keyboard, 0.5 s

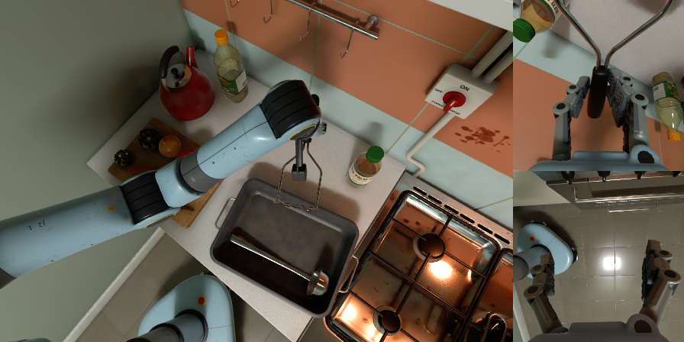R 51 720 -447, 18 95 25, 79 2 -62, 104. L 61 549 296, 20 92 35, -98 15 16, 24. Camera 846, -9 93 35, 99 10 0

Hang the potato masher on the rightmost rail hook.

L> d5 r54 w32 i8 e16 j2 x24
